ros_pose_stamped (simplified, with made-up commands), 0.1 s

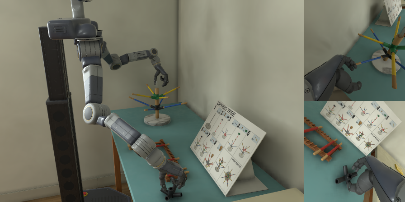R 373 -598 52, 0 0 -100, 99 15 0, 43, tips 15 18 124, 23 76 126, 6 75 125, -10 40 66, -21 39 60. L 523 394 204, -31 -19 -93, -86 48 19, 43, tips 15 -18 125, 24 -76 125, 6 -76 125, -10 -40 66, -21 -39 60. Base. Camera 158 -1484 718, 15 94 -32, 99 -17 -3
right_pose: {position: {x: 0.3726, y: -0.5978, z: 0.0523}, orientation: {x: -0.651, y: -0.759, z: 0.000, w: 0.001}}
right_gripper: {position: 0.0428}
right_thumb: {thumb_x: 0.0154, thumb_y: 0.0177, thumb_z: 0.1244}
right_index: {index_x: 0.0233, index_y: 0.0756, index_z: 0.1257}
right_middle: {middle_x: 0.0065, middle_y: 0.0755, middle_z: 0.1252}
right_ring: {ring_x: -0.0096, ring_y: 0.0404, ring_z: 0.0658}
right_little: {little_x: -0.0209, little_y: 0.0389, little_z: 0.0595}
left_pose: {position: {x: 0.5226, y: 0.3944, z: 0.2036}, orientation: {x: 0.510, y: -0.840, z: 0.000, w: 0.186}}
left_gripper: {position: 0.0430}
left_thumb: {thumb_x: 0.0153, thumb_y: -0.0177, thumb_z: 0.1246}
left_index: {index_x: 0.0238, index_y: -0.0756, index_z: 0.1251}
left_middle: {middle_x: 0.0063, middle_y: -0.0758, middle_z: 0.1252}
left_ring: {ring_x: -0.0101, ring_y: -0.0401, ring_z: 0.0660}
left_little: {little_x: -0.0210, little_y: -0.0386, little_z: 0.0597}
base: {forward: 0.0000, left: 0.0000, turn_left: 0.000}

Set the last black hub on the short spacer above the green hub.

right_pose: {position: {x: 0.3718, y: -0.5925, z: 0.0377}, orientation: {x: -0.650, y: -0.760, z: 0.001, w: -0.001}}
right_gripper: {position: 0.0429}
right_thumb: {thumb_x: 0.0159, thumb_y: 0.0185, thumb_z: 0.1244}
right_middle: {middle_x: 0.0065, middle_y: 0.0758, middle_z: 0.1252}
right_ring: {ring_x: -0.0097, ring_y: 0.0402, ring_z: 0.0650}
right_little: {little_x: -0.0211, little_y: 0.0389, little_z: 0.0591}
left_pose: {position: {x: 0.5225, y: 0.3943, z: 0.2036}, orientation: {x: 0.510, y: -0.840, z: 0.001, w: 0.186}}
left_gripper: {position: 0.0428}
left_thumb: {thumb_x: 0.0153, thumb_y: -0.0178, thumb_z: 0.1246}
left_index: {index_x: 0.0237, index_y: -0.0757, index_z: 0.1251}
left_middle: {middle_x: 0.0063, middle_y: -0.0759, middle_z: 0.1251}
left_ring: {ring_x: -0.0101, ring_y: -0.0401, ring_z: 0.0662}
left_little: {little_x: -0.0214, little_y: -0.0387, little_z: 0.0590}
base: {forward: 0.0001, left: 0.0000, turn_left: 0.000}
